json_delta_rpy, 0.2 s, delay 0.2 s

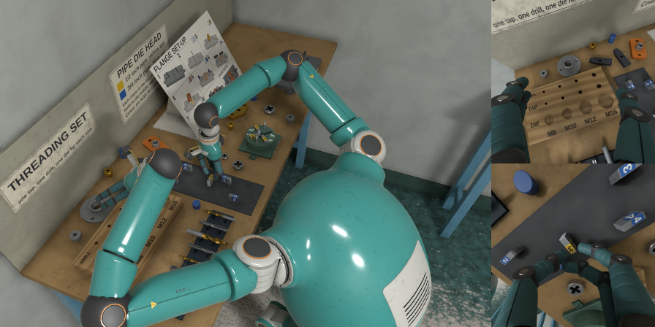R 449 30 42, -1 1 -100, 98 -19 -1, 4, tips 0 -18 146, 12 15 146, -12 -8 133. L 470 299 199, 65 11 -75, 1 -99 -14, 126, tips 0 75 145, 12 -74 147, -12 -74 147. Base. Camera -174 567 980, 45 -50 -74, -74 -67 0

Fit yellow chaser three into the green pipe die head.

{"right": {"position": {"x": 0.1, "y": -0.2, "z": -2.6}}}
